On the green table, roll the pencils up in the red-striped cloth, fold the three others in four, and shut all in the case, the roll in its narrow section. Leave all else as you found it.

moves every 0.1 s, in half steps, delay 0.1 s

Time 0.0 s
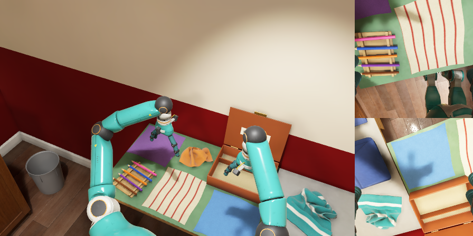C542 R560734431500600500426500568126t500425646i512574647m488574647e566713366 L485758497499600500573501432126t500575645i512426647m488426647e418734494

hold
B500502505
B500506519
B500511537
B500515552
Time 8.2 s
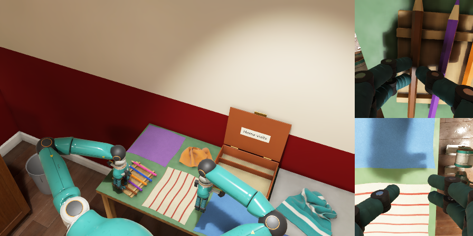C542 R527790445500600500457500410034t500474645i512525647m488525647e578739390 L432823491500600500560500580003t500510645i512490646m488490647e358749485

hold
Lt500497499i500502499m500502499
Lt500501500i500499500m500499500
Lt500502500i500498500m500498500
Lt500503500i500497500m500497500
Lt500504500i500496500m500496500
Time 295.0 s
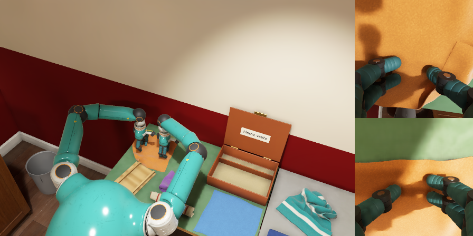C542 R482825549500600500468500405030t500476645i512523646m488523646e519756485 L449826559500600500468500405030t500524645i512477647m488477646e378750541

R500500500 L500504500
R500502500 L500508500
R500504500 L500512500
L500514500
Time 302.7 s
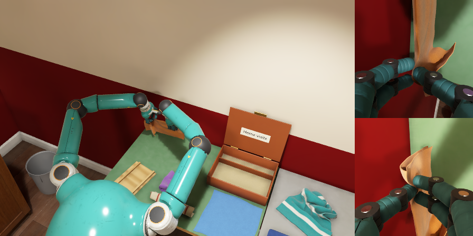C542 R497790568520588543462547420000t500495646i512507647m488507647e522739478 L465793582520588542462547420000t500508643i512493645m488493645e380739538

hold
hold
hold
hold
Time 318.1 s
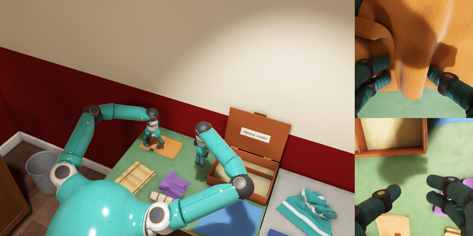C542 R530788504507599515454517413030t500476646i512523646m488523647e557739428 L465827561500600501592501461044t500527644i512465646m488466646e396748539

L496506501t500519502i500488501m500487502
L491508502i500490501m500488501
L491508504i500493500
L491508504m500492500
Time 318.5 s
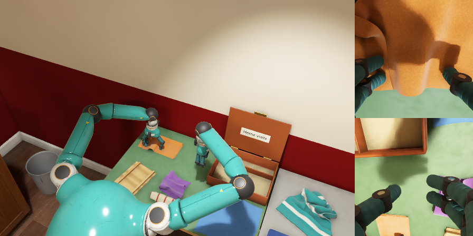C542 R530788504507599515454517413030t500476646i512523646m488523647e557739428 L464827561500600501592500460073t500545646i512454647m488455647e395748539

L491508504
Lm500496500
Li500499499m500498500
Li500500499
Li500501500m500500501
hold
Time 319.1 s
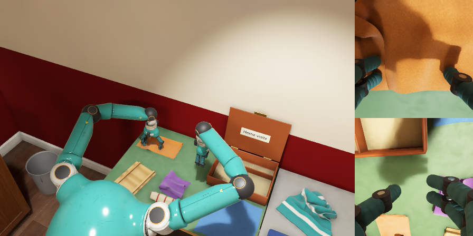C542 R530788504507599515454517413030t500476646i512523646m488523647e557739428 L463827562500600501592501460075t500545646i512453646m488453646e395748539

R494504509 Li500502501m500501501
R484510523498500500500 Li500502501
R470516540496500501500 Li500503500m500502500
R458524554493500503500e476490568
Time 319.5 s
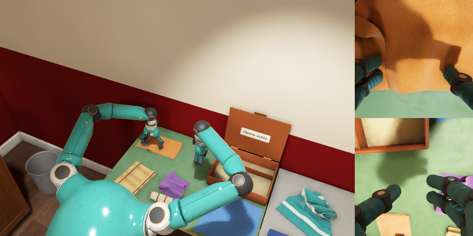C542 R527789509507599514454515412030t500476646i512523646m488523647e556738434 L463827562499600501592501460074t500545646i512454647m488453647e395748539

R452528565493500503500 Li500503500
R449528568493500503500 Li500503500m500502500
R447530568493500504500
R447530568495500505500 L500506500m500503501
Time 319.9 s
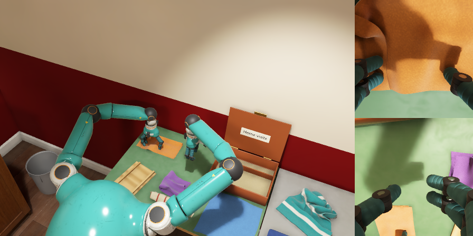C542 R516795523504600508454509412030t500476646i512523646m488523647e548739452 L463827562499600501592501461073t500546646i512455646m488454646e395748539

R447530570495500503500e451512577 Li500503500
R449530570493500503500e443512575 Lm500503501
R449530568493500504500e442520571
R449534566493500504500e438528570 Lm500504501
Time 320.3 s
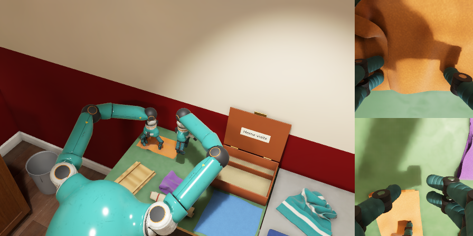C542 R504802538501600502454503411030t500476646i512523646m488523647e536742469 L463827562499600501592501461072t500546646i512456646m488455647e395748539

R453544559e443530560
R458562546
R468572531500500500500
R476572523
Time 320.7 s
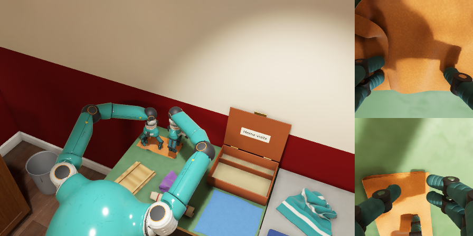C542 R495814548500600500454500411030t500476646i512523646m488523647e525750480 L463827562499600501592501461072t500546646i512457646m488455647e395748539

R482560516
R488542509 Lm500504500
R494524507 Li500500501
R497512503
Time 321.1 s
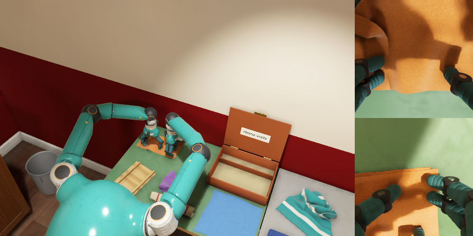C542 R492824550500600500454500411030t500476646i512523646m488523647e523756483 L463827562499600501592501461072t500546646i512457647m488456647e395748539

Lm500504500
hold
hold
R500502500
R500504500
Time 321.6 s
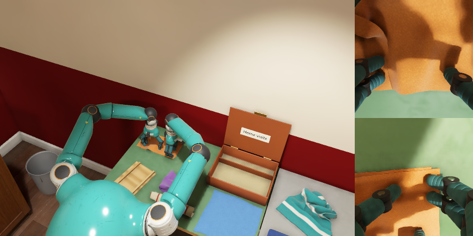C542 R492824550500600500454500411030t500476646i512523646m488523647e523757483 L463827562499600501592501461072t500546646i512457647m488456646e395748539

R500506500
R500506500 Li500499500
hold
R502506500
R502508500
Li500499500m500503501
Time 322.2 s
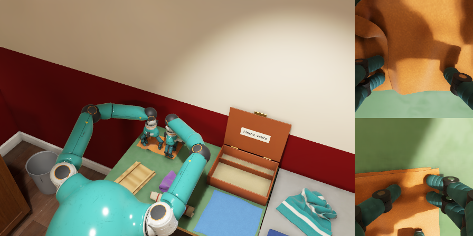C542 R492825550500600500454500411030t500476646i512523646m488522646e523757483 L463827562500600501592501460072t500546646i512456646m488456647e395748539

Ri500500501 Li500499499
hold
Rm500501501
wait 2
L500506500497500495500i500500501
R502510500 L500504500494500490500
Rm500502500 L498502500493500488500
Ri500501500 L500502500493500486500
